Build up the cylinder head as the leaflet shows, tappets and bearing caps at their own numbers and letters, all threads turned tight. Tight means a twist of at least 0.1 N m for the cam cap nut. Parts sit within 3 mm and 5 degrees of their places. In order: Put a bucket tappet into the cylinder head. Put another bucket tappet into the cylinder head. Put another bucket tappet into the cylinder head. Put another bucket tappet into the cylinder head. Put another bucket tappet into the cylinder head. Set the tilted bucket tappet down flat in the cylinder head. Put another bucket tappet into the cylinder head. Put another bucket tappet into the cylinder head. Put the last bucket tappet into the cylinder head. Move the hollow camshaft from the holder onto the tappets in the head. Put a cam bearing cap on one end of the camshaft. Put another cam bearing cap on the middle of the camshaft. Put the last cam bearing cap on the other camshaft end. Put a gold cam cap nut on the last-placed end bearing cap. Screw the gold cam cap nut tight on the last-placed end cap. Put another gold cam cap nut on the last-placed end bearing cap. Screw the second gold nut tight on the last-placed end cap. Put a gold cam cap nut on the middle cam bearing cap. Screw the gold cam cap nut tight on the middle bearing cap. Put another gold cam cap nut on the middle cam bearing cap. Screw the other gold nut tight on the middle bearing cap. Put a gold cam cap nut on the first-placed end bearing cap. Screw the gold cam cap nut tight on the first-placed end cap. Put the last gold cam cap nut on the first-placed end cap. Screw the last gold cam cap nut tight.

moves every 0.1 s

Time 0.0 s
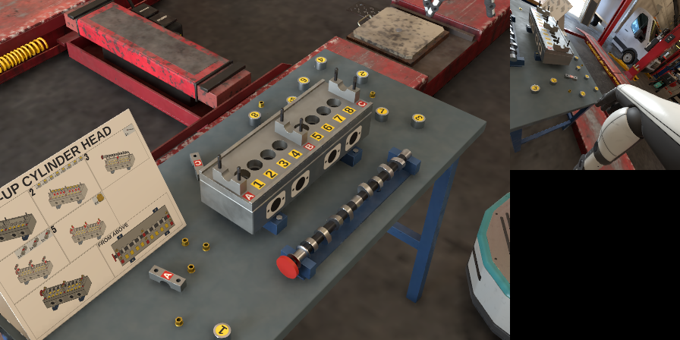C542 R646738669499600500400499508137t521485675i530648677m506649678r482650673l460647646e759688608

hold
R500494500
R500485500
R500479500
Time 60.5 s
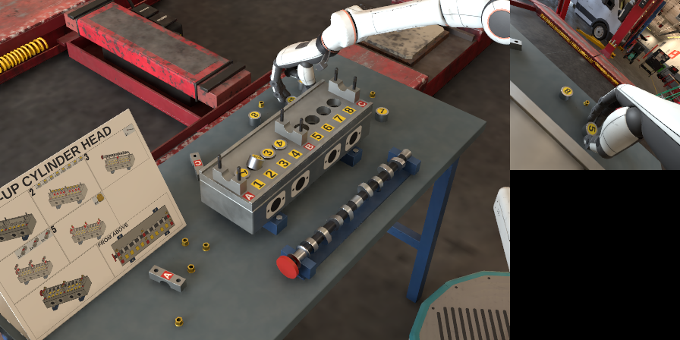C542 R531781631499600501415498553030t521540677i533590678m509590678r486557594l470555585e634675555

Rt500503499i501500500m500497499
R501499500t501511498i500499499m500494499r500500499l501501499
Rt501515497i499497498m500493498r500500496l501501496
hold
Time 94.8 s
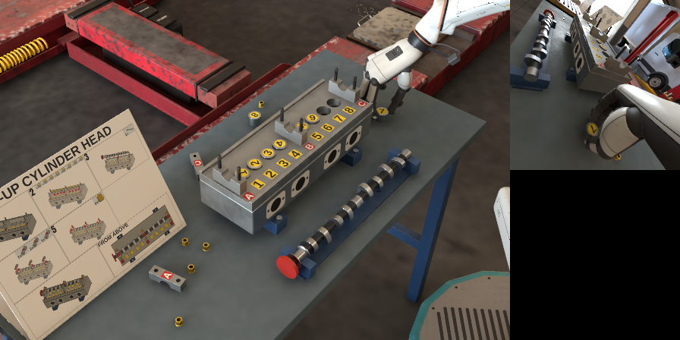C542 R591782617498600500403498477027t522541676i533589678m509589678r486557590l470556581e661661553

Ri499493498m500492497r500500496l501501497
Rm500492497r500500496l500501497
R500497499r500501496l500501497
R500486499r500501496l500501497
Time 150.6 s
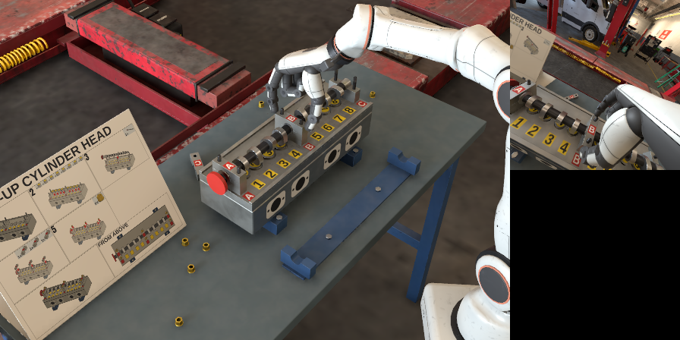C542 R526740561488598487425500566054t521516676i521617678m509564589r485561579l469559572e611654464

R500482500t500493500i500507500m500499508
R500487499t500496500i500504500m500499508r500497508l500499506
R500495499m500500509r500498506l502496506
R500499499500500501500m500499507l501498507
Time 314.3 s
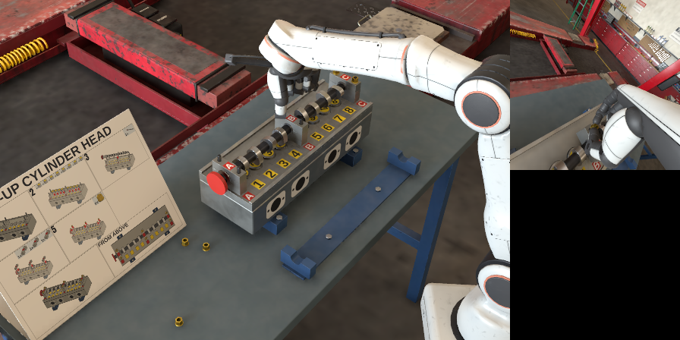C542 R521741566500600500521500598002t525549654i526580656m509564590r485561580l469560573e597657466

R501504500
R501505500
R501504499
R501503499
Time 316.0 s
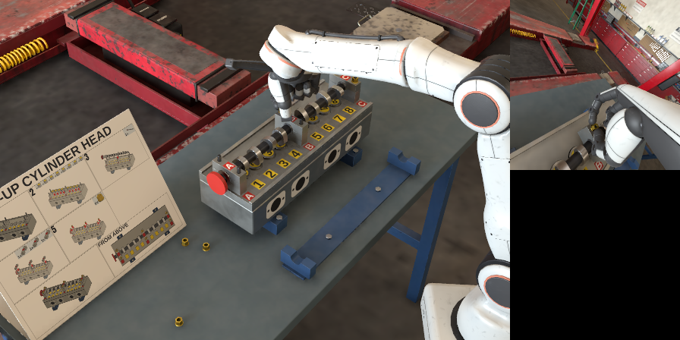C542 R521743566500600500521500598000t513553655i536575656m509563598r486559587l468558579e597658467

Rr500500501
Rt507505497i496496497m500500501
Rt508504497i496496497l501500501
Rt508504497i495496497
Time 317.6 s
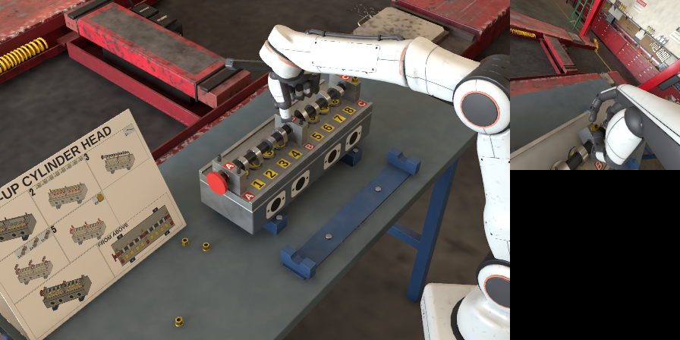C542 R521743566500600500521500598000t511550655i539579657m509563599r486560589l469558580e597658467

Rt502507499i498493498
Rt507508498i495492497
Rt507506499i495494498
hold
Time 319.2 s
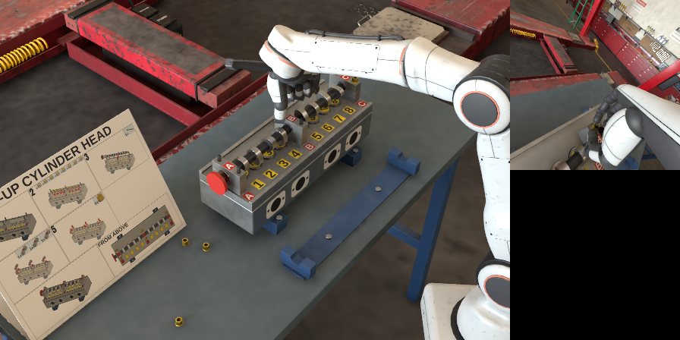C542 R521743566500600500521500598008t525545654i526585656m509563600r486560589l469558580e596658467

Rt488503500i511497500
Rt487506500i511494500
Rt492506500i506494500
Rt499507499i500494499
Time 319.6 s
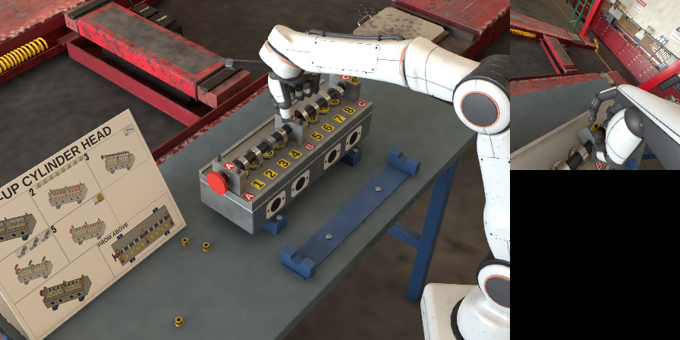C542 R521743566500600500521500598000t511551655i539578656m509563600r486560589l469558580e596658467

Rt505508498i496492497
Rt507508498i495492497
Rt506505499i496495498
Rt507504499i496496498
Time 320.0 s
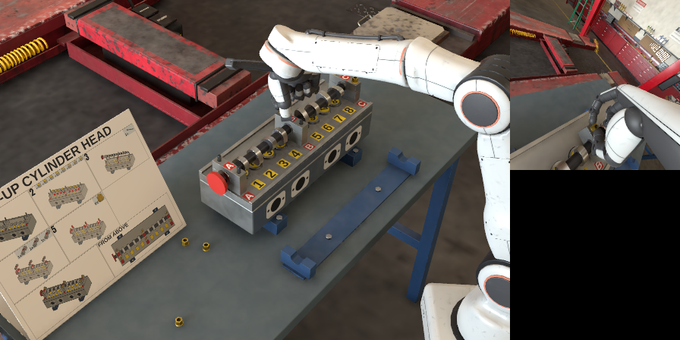C542 R521743566500600500521500598000t513553655i535575656m509563600r486560589l469558580e597658467

Rt508504498i496496497
Rt508504497i495496497
Rt508505496i495496496
Rt508506496i495495496
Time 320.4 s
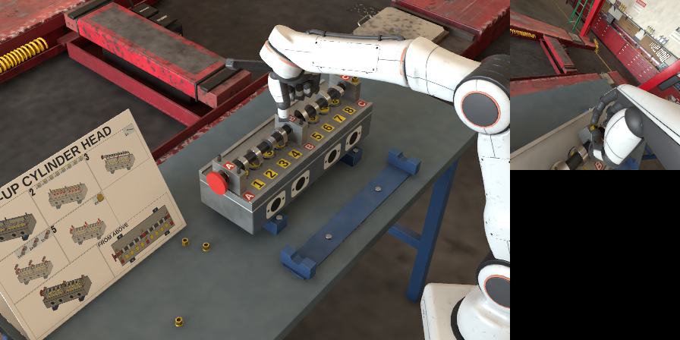C542 R521743566500600500521500598000t519550655i530579657m509563600r486560589l469558580e597658466

Rt508506496i496494496
Rt508507497
Ri500494497
Rt503499500i500502500
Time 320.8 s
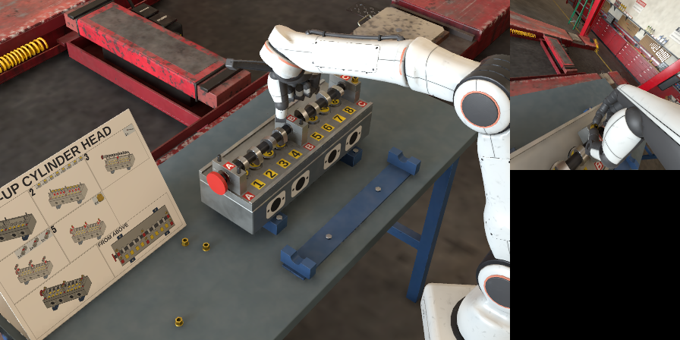C542 R521743566500600500521500598001t524549655i526580657m509563599r486560589l469558580e597658467

Rt502496499i499505499
Rt500495499
Rt495497500i504503500
Rt489501500i509499500
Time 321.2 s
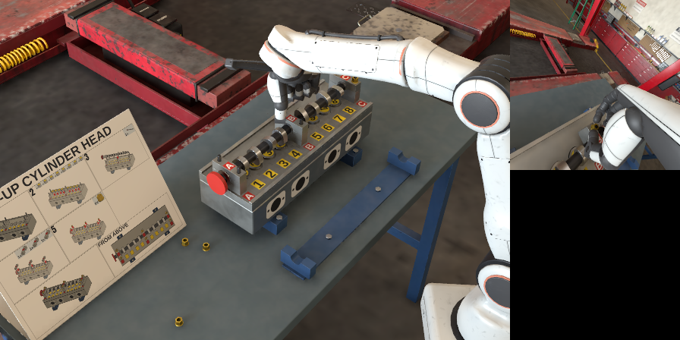C542 R521743566500600500521500598008t522545654i528585656m509563600r486560589l469558580e596658467

Rt487505500i512495500
Rt490507500i508494500
Rt497507500i503494500
Rt503508499i497493498
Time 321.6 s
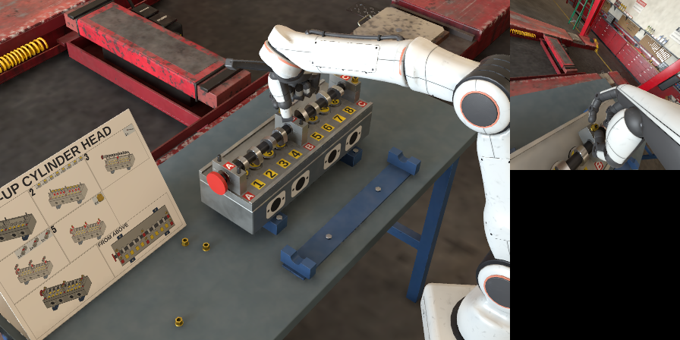C542 R521743566500600500521500598000t511553654i538577656m509563600r486560589l469558580e596658467

Rt507508498i495492497
Rt507505499
Rt507504498i496495498
Rt507504497i496496497
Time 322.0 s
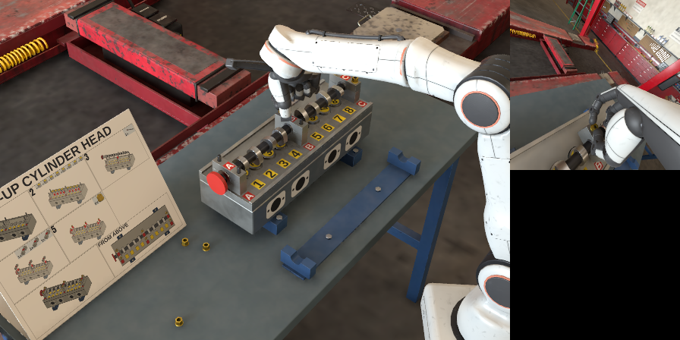C542 R521743566500600500521500598000t515553655i535576657m509563600r486560589l469558580e597657466

Rt507504497i495496497
Rt508505497
Rt509505497i496495497
Rt509506497i496495497
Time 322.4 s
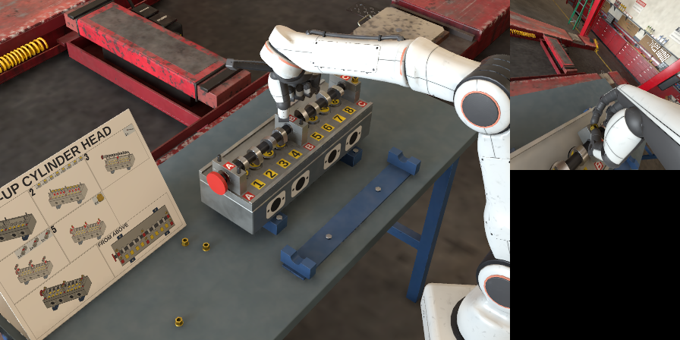C542 R522743566500600500521500598000t520550655i530578657m509563600r486560589l469558580e597658467

Rt508506497i496495497
Rt507507496
Rt503499499i498501499
Rt502496499i499504499
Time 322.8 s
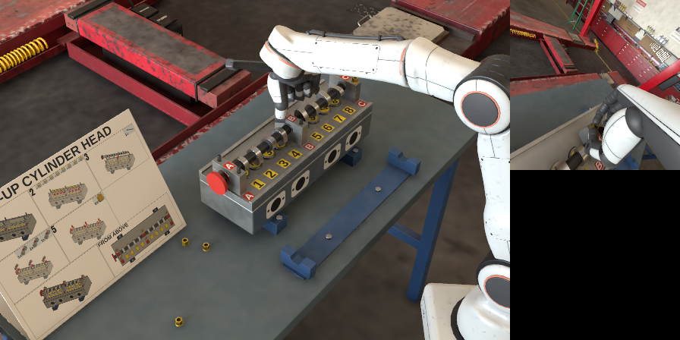C542 R521744566500600500521500598001t525549655i526580657m509563600r486560589l469558580e597658467

Rt501495500i499505500
Rt497497500i502504500
Rt491500500i507500500
Rt487504500i511496500
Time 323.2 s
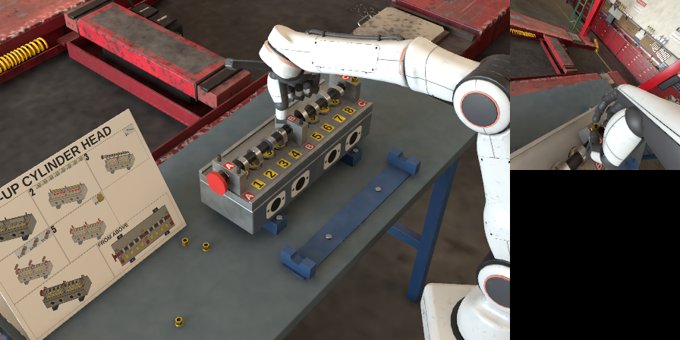C542 R521743566500600500521500598007t519546654i531584657m509563600r486560589l469558580e596658467

Rt488506500i510494500
Rt494506500i505494499
Rt501507499i499494498
Rt506508498i496492497
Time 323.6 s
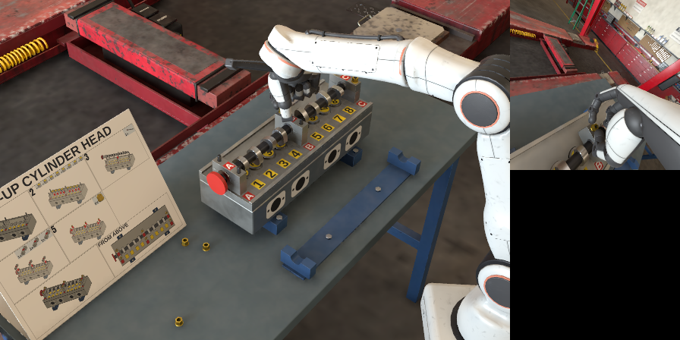C542 R521743566500600500521500598000t512553654i537576655m509563600r486560589l469558580e596658467

Rt506508498i495493497
Rt507505498i496495498
Rt507504498i496496498
Rt508504497i496496497
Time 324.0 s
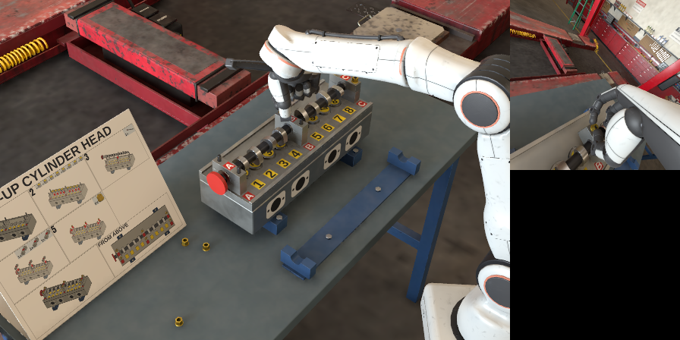C542 R521743566500600500521500598000t515552655i535576657m509563600r486560589l469558580e597658467

Rt508505497i495496497
Rt508505497
Rt508506496i495495496
Rt508507496
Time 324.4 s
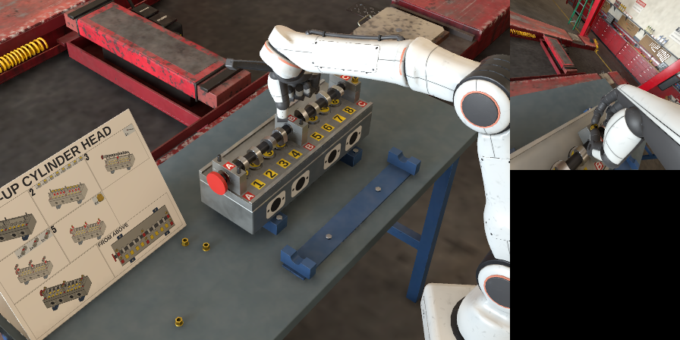C542 R521743566500600500521500598001t522550655i528580657m509563600r486560589l469558580e597658467

Rt507507496i498494496
Ri500493497
Rt502498500i499502500
Rt501495500i499505500
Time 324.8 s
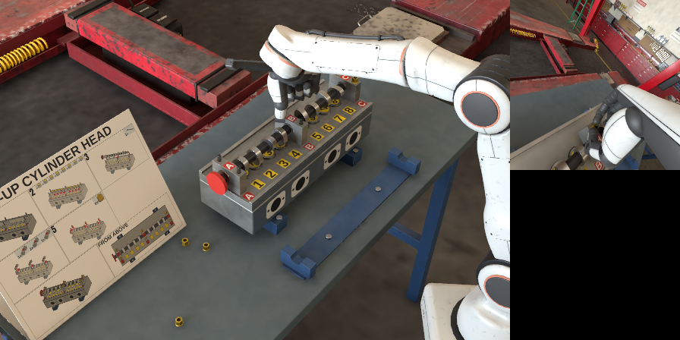C542 R521743566500600500521500598003t526548655i526581657m509563600r486560589l469558580e597658467

Rt499495500i500505500
Rt494498500i505502500
Rt488502500i510498500
Rt487506500i512494500
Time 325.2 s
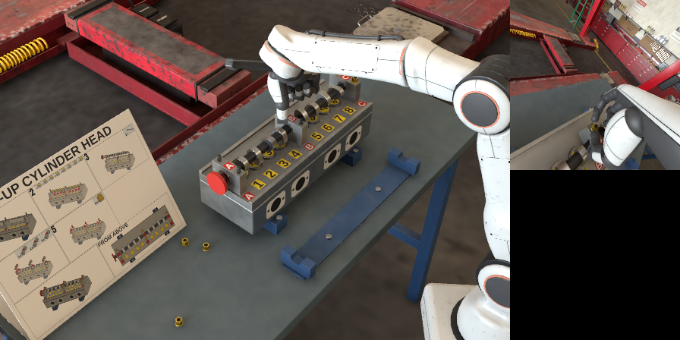C542 R521743566500600500521500598007t519545655i532584657m509563600r486560589l469558580e596658467

Rt491507499i507494499
Rt498507499i501494499
Rt504508499i496493498
Rt507508498i495492497
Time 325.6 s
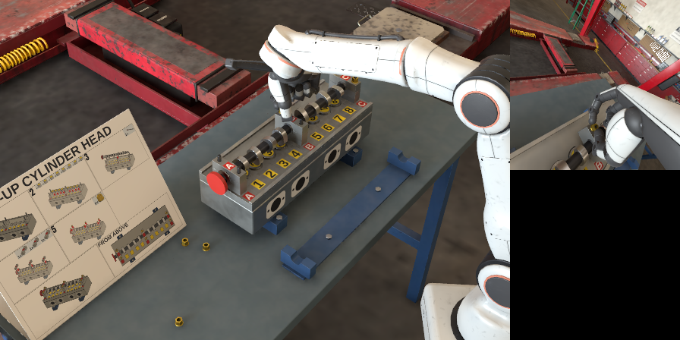C542 R521743566500600500521500598000t512554655i536575656m509563600r486560589l469558580e596658467

Rt507505499
Rt507505498i496495497
Rt508504498i496496497
Rt508504497i495496497
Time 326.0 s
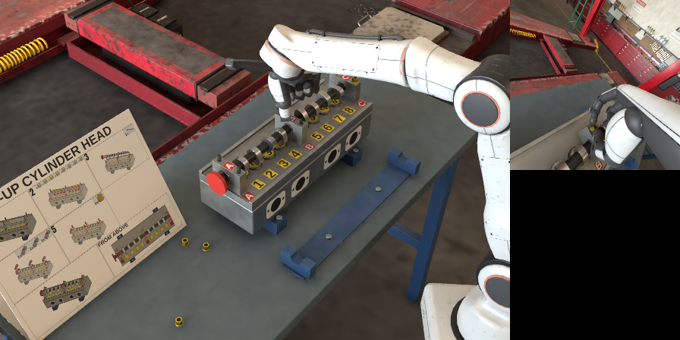C542 R521743566500600500521500598000t515552656i534577657m509563600r486560589l469558580e597658467

Rt509505496i495496496
Rt509506496i495495496
Rt509506496i496494496
Rt508507497
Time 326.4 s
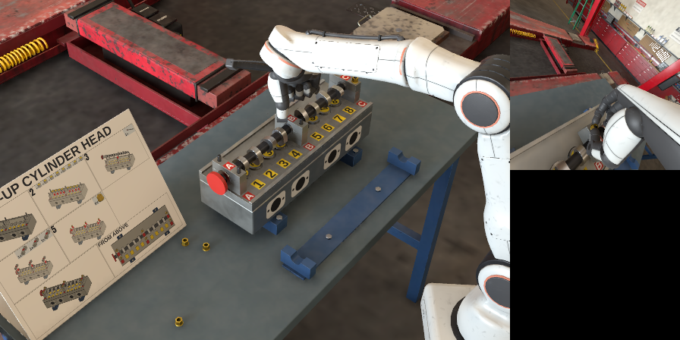C542 R521743566500600500521500598001t522549655i527580657m509563600r486560589l469558580e597658467

Ri499494497
Rt503499500i499501500
Rt502496499i499504499
Rt501495499i500505499
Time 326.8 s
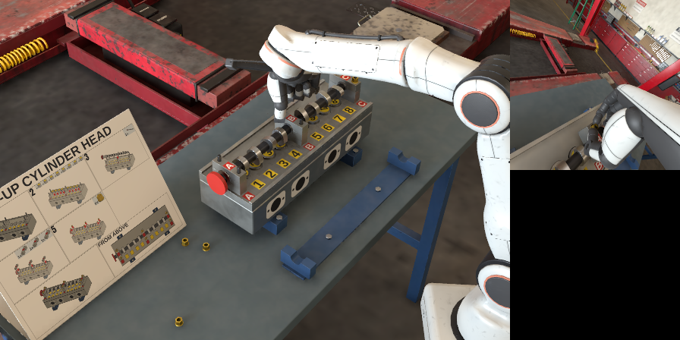C542 R521743566500600500521500598005t526547654i526582656m509563600r486560589l469558580e597658467

Rt496497500i503503500
Rt490501500i508500500
Rt487505500i511496500
Rt489506500i510494500
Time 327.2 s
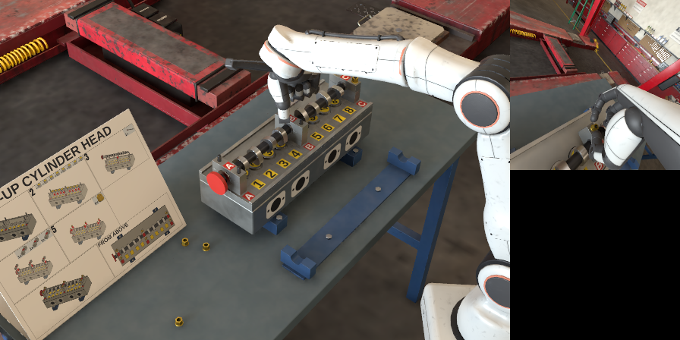C542 R521743566500600500521500598003t514548654i536582656m509563600r486560589l469558580e596658467

Rt496506500i504494500
Rt502507499i498493498
Rt506508498i494492497
Rt507506499
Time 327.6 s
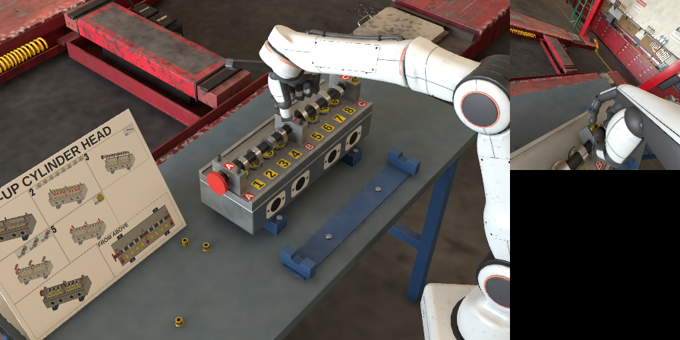C542 R521743566500600500521500598000t512553655i536576656m509563600r486560589l469558580e597658467

hold
Rt507505497i496495497
Rt508505497i496495497
Rt508505496i495496496
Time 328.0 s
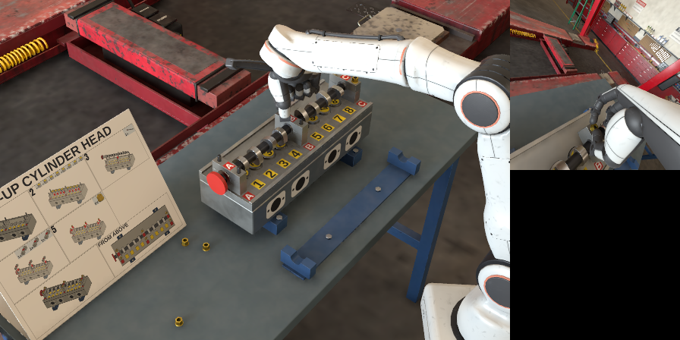C542 R521743566500600500521500598000t516551655i534577657m509563600r486560589l469558580e597658467

Rt508506496i495495496
R500500499t508506496i495495496
Rt509507497
Rt508507497i499494497
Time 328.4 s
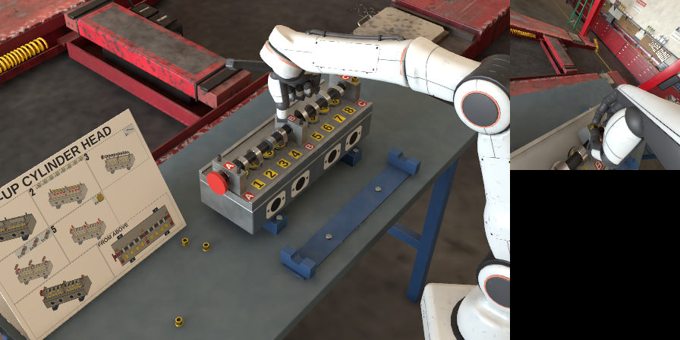C542 R522743566500600500521500598001t522549655i527580657m509563600r486560589l469558580e597658467

Rt504500500i499500500
Rt502497499i499503499
Rt502495499i499505499
Rt499496500i501504500
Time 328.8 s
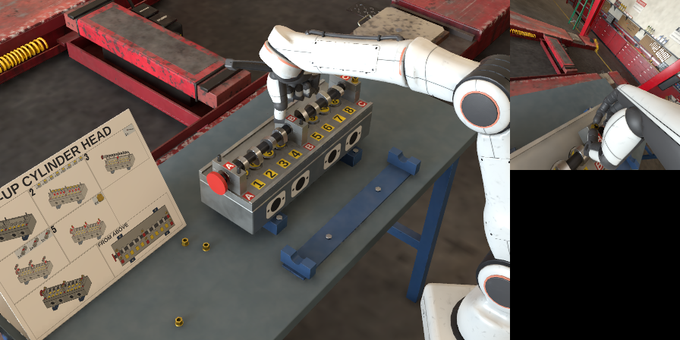C542 R521744566500600500521500598007t526545654i526584656m509563600r486560589l469558580e597658467

Rt493499500i506501500
Rt487503500i510497500
Rt487506500i511494500
Rt492507500i506494500
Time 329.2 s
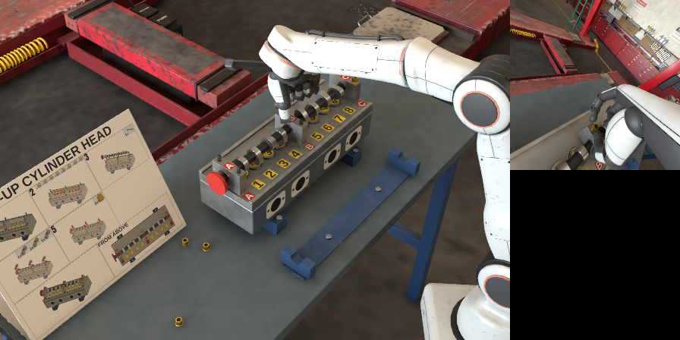C542 R521744566500600500521500598002t512549655i538580656m509563600r486560589l469558580e596658467

Rt500507499i500494499
Rt505508499i496492498
Rt507508498i495492497
Rt507505499i496495498
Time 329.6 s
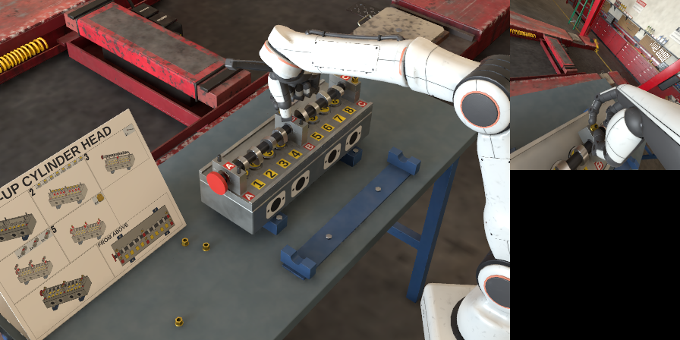C542 R521743566500600500521500598000t513553655i536575657m509563600r486560589l469558580e597658467

Rt507505498
Rt508505497i496496496
Rt508505496i495496496
Rt509505496i495496496
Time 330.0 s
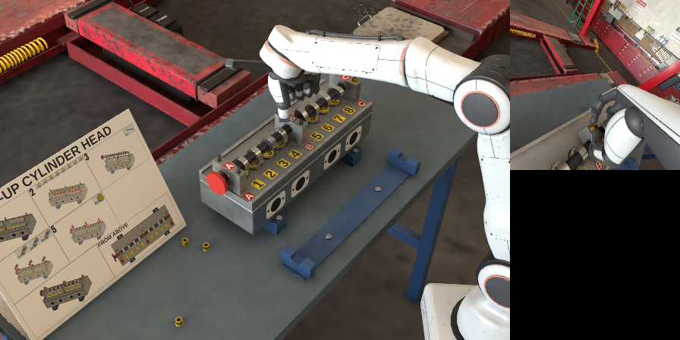C542 R521743566500600500521500598000t518550655i532579657m509563600r486560589l469558580e597658467

Rt508506496i495495496
Rt507507496i496494496
Rt506507497
Rt505507497i499493497
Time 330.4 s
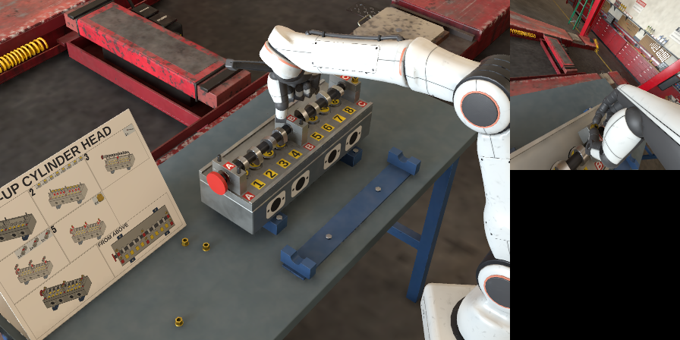C542 R521744566500600500521500598001t524549655i526580657m509563600r486560589l469558580e597658467

Rt502498500i499502500
Rt501495500i499505500
hold
Rt495497500i504502500
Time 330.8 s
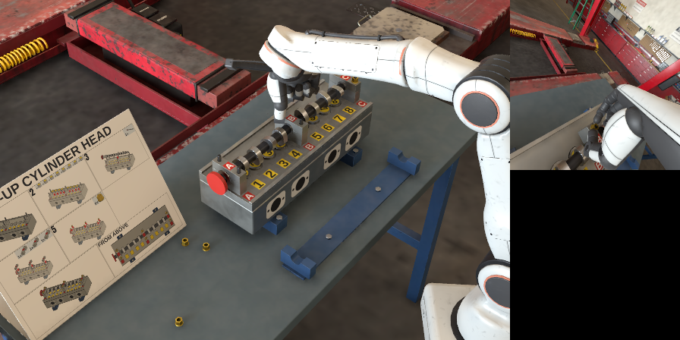C542 R521744566500600500521500598008t525545655i525584657m509563600r486560589l469558580e596658467

Rt489502500i509498500
Rt487505500i512495500
Rt491507499i509494499
Rt497506499i503494499
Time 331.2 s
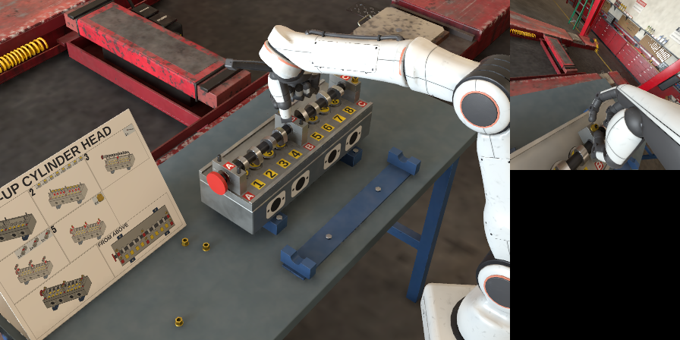C542 R521744566500600500521500598000t511551654i539579656m509563600r486560589l469558580e596658467

Rt503507499i497493498
Rt506508498i494492497
Rt507506499
hold
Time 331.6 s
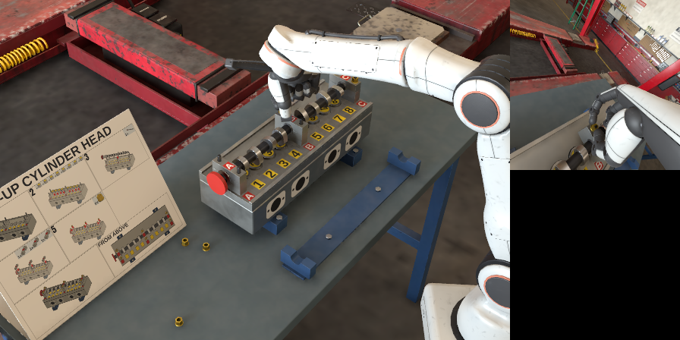C542 R521743566500600500521500598000t513553655i536576656m509563600r486560589l469558580e597658467

Rt507505498i496495497
Rt508505497i495496497
Rt509505496i495496496
Rt509505496i496495496
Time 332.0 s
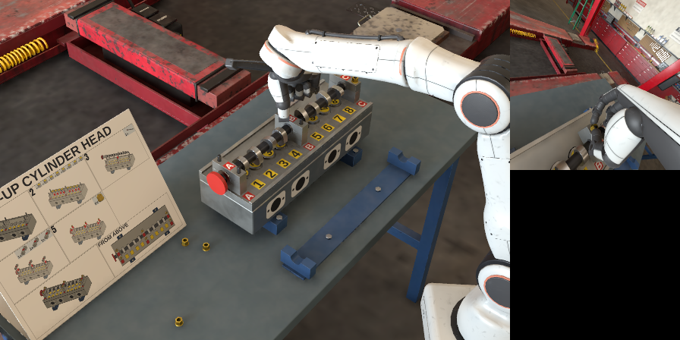C542 R521743566500600500521500598000t518551655i531579657m509563600r486560589l469558580e597658467

Rt508506496i496494496
Rt508507497
Rt507507497i498494497
Rt504499500i499501500
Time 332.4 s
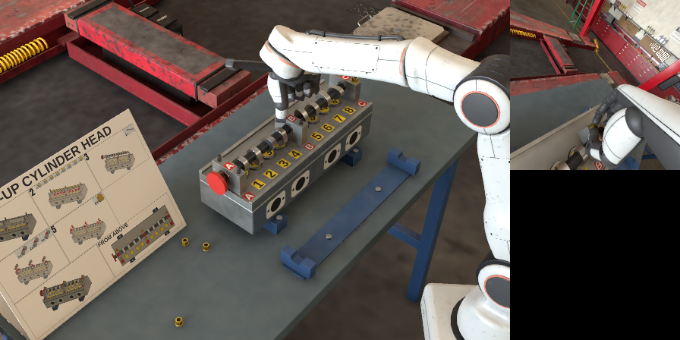C542 R521744566500600500521500598001t524549655i527580657m509563600r486560589l469558580e597658467

Rt502497499i499504499
Rt501495499i499505499
Rt497496500i501503500
Rt491500500i507500500
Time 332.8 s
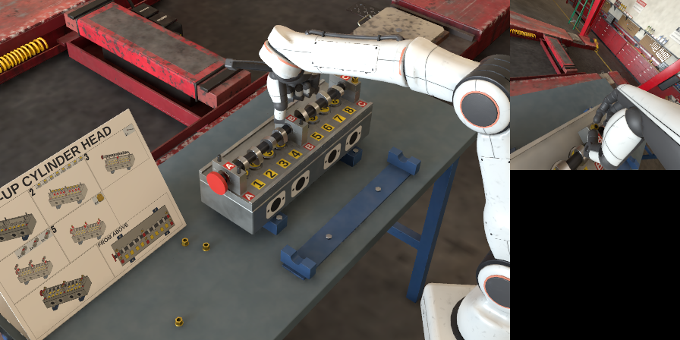C542 R521744566500600500521500598008t524545654i527584656m509563600r486560589l469558580e596658467

Rt487504500i511496500
Rt488506500i511494500
Rt494506500i505494500
Rt501507499i499494498
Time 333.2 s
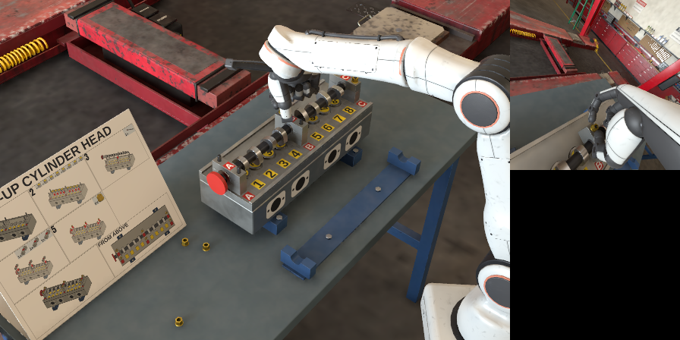C542 R521744566500600500521500598000t511550654i539578656m509563600r486560589l469558580e596658467

Rt506508498i495492497
Rt506508498i495493497
Rt507505499i496495498
hold
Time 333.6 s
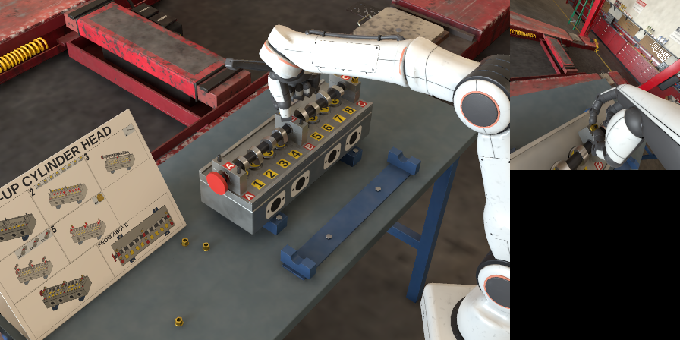C542 R521743566500600500521500598000t513553655i536576656m509563600r486560589l469558580e597658467

Rt508505497i496496497
Rt508505497i495496497
Rt509505496i495496496
Rt509506496i495495496
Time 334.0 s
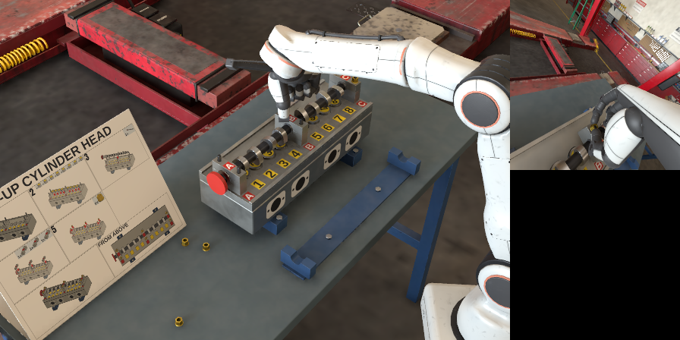C542 R522743566500600500521500598000t519550655i530579657m509563600r486560589l469558580e597658467

Rt509506496i496494496
Rt508507497
hold
Rt502498500i500502500
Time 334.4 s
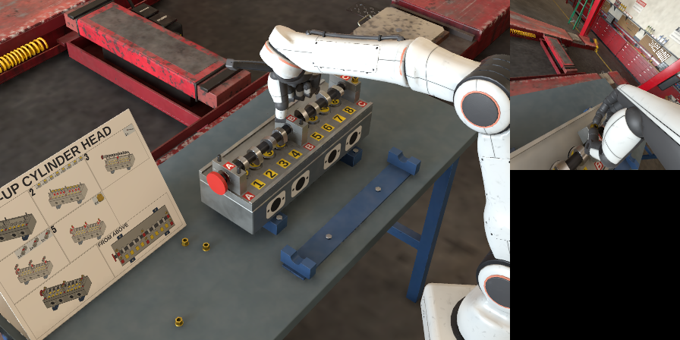C542 R522744566500600500521500598001t526549655i526580657m509563599r486560589l469558580e597658467

Rt501495500i500505500
Rt499495500
Rt494498500i505502500
Rt488502500i510498500
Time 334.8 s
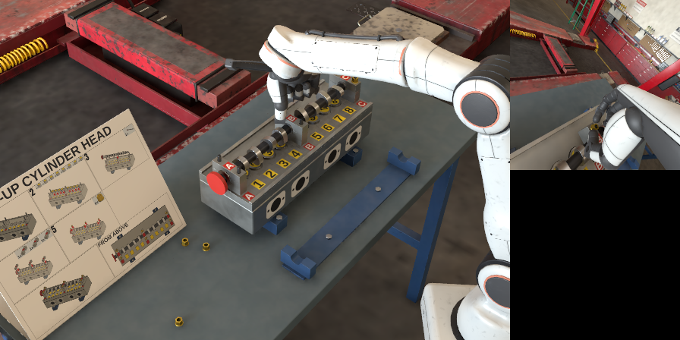C542 R521744566500600500521500598008t522545655i529585657m509563600r486560589l469558580e596658467

Rt487506500i512495500
Rt491506499i507494499
Rt498507499i501493498
Rt504508499i496492498
